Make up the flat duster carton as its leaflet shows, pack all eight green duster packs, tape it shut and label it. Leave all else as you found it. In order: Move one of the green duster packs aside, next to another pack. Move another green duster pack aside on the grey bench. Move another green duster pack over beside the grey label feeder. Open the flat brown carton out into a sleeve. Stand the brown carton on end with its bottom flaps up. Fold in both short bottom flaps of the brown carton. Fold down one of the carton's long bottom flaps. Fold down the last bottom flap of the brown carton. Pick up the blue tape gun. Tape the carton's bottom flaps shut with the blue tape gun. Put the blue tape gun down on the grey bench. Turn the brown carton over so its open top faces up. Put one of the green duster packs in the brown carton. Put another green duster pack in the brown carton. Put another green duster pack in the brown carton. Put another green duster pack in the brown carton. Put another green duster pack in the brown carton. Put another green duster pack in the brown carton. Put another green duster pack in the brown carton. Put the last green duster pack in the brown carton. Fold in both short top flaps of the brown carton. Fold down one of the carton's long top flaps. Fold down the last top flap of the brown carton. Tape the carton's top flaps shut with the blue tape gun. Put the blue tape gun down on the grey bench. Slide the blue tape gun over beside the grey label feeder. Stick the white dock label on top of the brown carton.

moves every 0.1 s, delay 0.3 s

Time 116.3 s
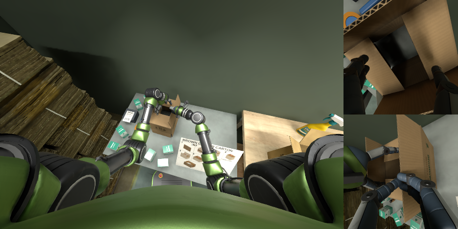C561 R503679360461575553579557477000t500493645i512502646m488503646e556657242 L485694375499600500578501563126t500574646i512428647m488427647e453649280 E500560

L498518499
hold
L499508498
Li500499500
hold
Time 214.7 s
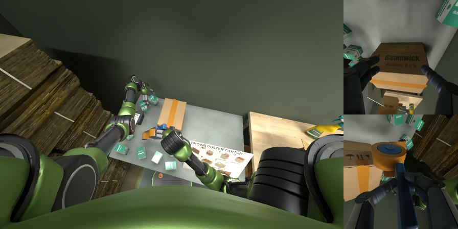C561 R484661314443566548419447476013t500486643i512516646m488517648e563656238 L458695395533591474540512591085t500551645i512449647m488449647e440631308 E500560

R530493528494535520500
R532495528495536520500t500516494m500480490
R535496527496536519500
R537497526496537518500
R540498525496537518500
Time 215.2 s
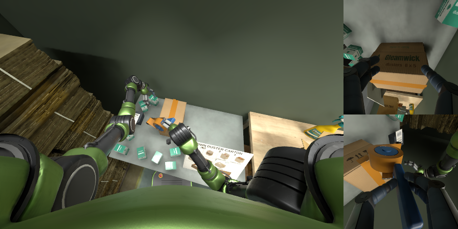C561 R494658325452556567436425517013t500486643i512515646m488517648e562656237 L458695395533591474540512591085t500551645i512449647m488449647e440631308 E500560

R542499524496537517500
R543500523497537517500
R544501521497537516500
R546503519498538515500i500490495m500478489
R547504517498538515500i500494497
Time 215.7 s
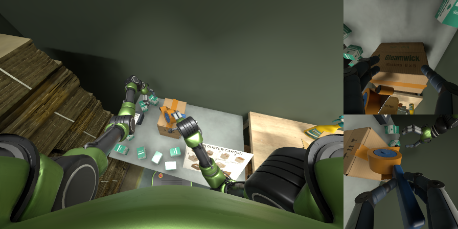C561 R510658336477552582472416546012t500486643i512514646m488517648e560656236 L458695395533591474540512591085t500551645i512449647m488449647e440631308 E500560

R548505515498538514500
R548505513498538514500
R548506512498538514500
R548508510499539514500
R548508508499539513500
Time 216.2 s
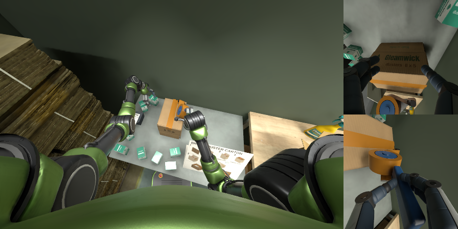C561 R528660344509555583515417553009t500486644i512506643m488517647e558656238 L458695395533591474540512591085t500551645i512449647m488449647e440631308 E500560

R547509506499539513500i500495498m500478488
R547510505499538513500
R546511505500538513500
R546512504500539512500
R545512504500539512500
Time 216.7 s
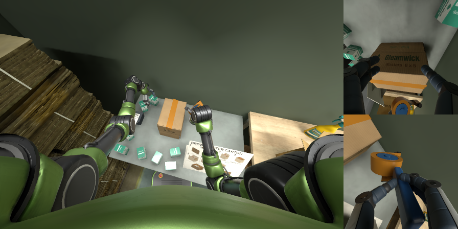C561 R548663348539562568554425537008t500486644i512506643m488517647e556657242 L458695395533591474540512591085t500551645i512449647m488449647e440631308 E500560

R544512504500539512500i500497499m500477489
R543513504501538512500
R543514505501538513500
R543514507502538513500
R543515509502538513500
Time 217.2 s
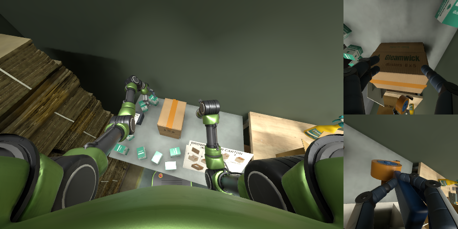C561 R566669350557571541577437502008t500486644i512506643m488517646e555656249 L458695395533591474540512591085t500551645i512449647m488449647e440631308 E500560

R543515511502538513500
R545516513503538514500
R547516517503537514500t500518493i500496499m500475488
R550517521504537515500
R554518527506536515500
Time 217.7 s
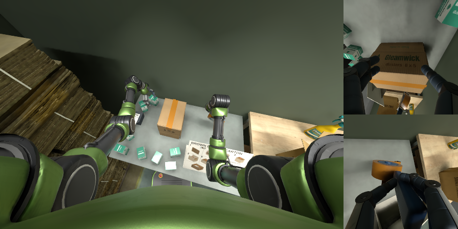C561 R583676353557581512578452460008t500486644i512506643m488517646e557655258 L458695395533591474540512591085t500551645i512449647m488449647e440631307 E500560

R560518532507536516500t500519492
R566518538510534517500
R572517542512531517500
R576515544514527515500
R577511544515523514500
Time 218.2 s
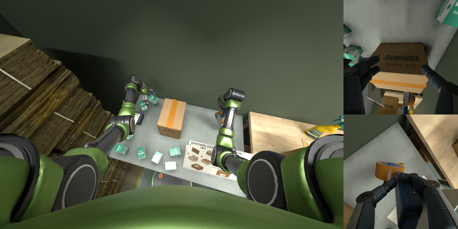C561 R601683361541591493559468426008t500486645i512505644m488516646e564651272 L458695395533591474540512591085t500551645i512449647m488449647e440631307 E500560

R570507539515518510500t500520490i500498499m500475488
R559503531513513507500
R538500520510508504500
R520497510
hold
